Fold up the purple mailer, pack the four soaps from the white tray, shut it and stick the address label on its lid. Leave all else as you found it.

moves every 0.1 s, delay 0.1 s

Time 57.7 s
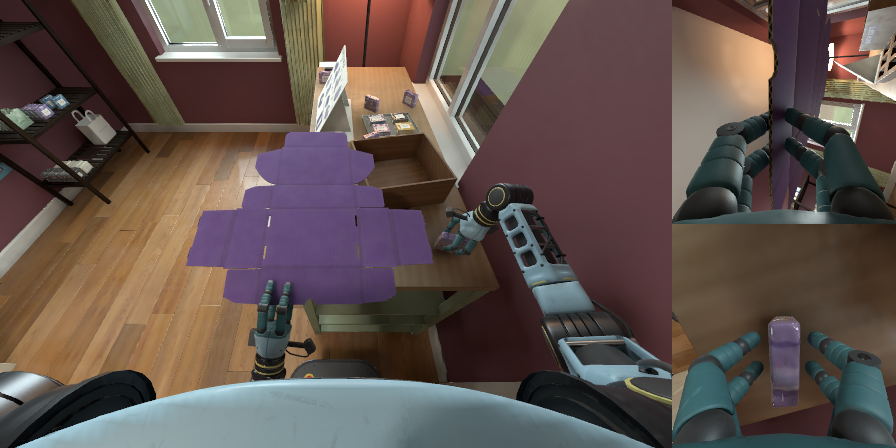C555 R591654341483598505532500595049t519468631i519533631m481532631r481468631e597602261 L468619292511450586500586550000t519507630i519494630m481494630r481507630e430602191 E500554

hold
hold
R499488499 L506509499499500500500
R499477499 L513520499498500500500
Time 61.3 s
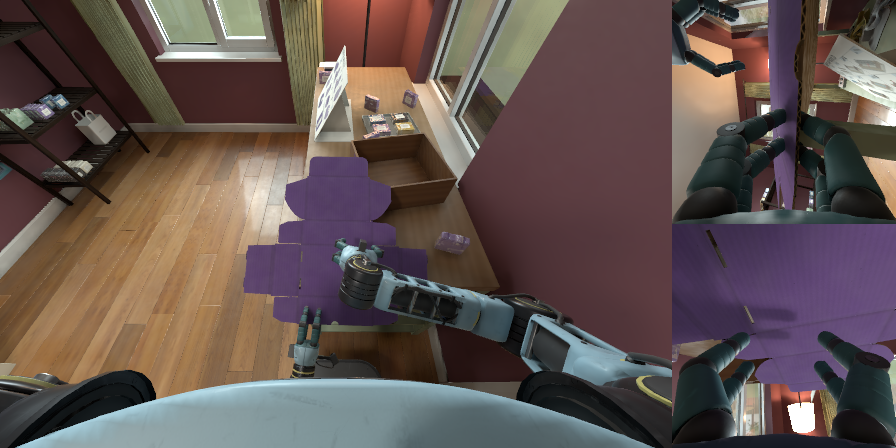C555 R512637323507572569402492518070t519457631i519543631m481543631r481457631e583607268 L482672293513474596500596526000t519508631i519496628m481496629r481508631e449618219 E500554

R471527488506486493500
R482535487504491495500
R491536488e496505494 Li500533472
R497532490
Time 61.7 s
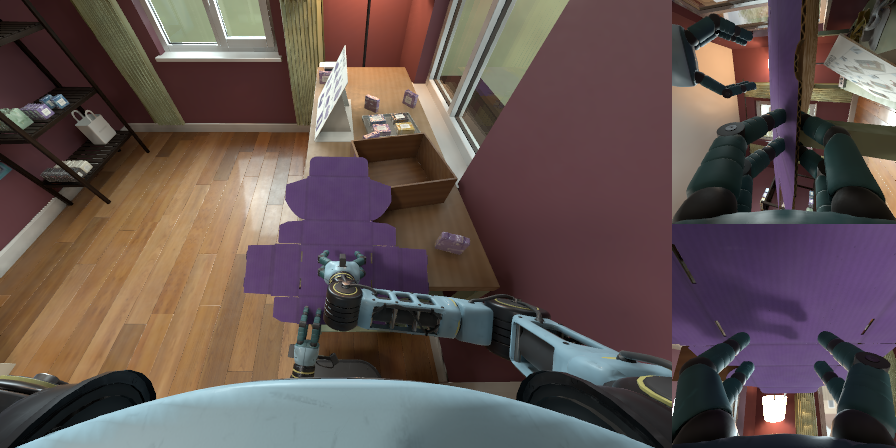C555 R502646320502567575400500503070t519457631i519543631m481543631r481457631e577609269 L482672293513474596500596526000t519508631i519496628m481496629r481508631e449618219 E500554

R499524493 L500497499497500500500
R500518496 L500494499494500500500
R500514498 L500490498489500500500
R500513499 L500487496487500499500t500477487i500532473m500533473r500466477
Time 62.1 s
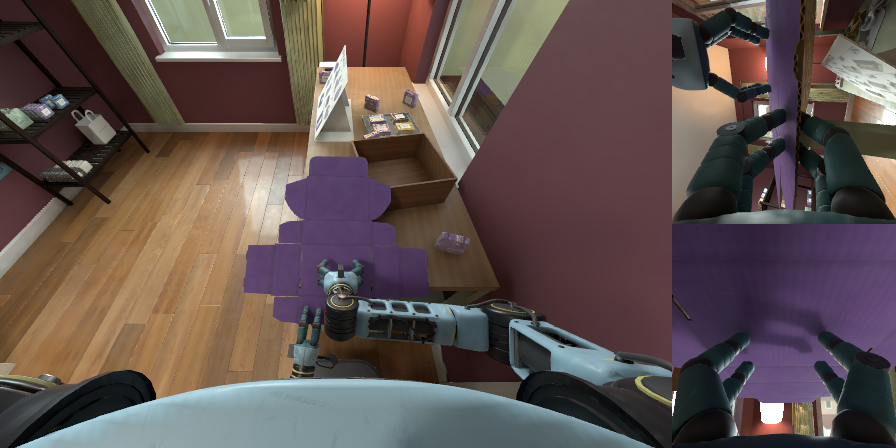C555 R502654318501566575400500502070t519457631i519543631m481543631r481457631e576610267 L482672293513478597500597523000t519508631i519496628m481496629r481508631e448617216 E500554

R500513499 L500485495485500500500
R500514499 L500484496486500500500
R500514499 L500486497488500500500
R500515499 L500489499492500499500
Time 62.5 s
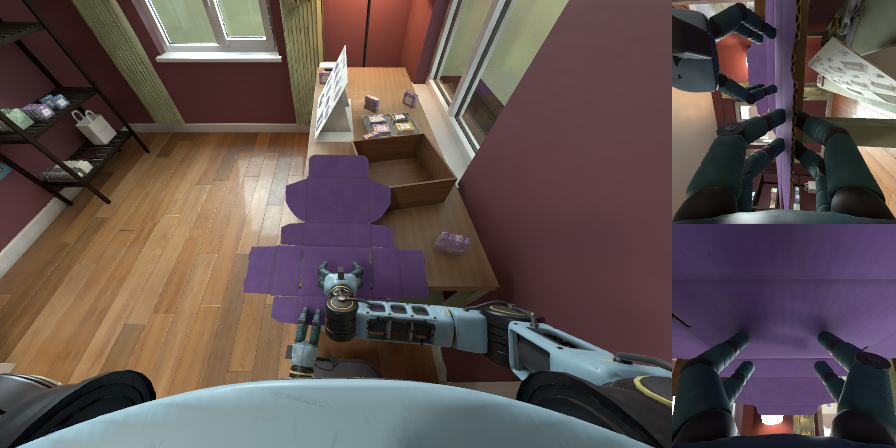C555 R502657318501566575400499502070t518457631i519543631m481543631r481457631e576611267 L482668292513494599500600506000t519508631i519496629m481496629r481508631e445612203 E500554

hold
R501510499t501500501 L500497500
L500499500500500500500
Ri500502500
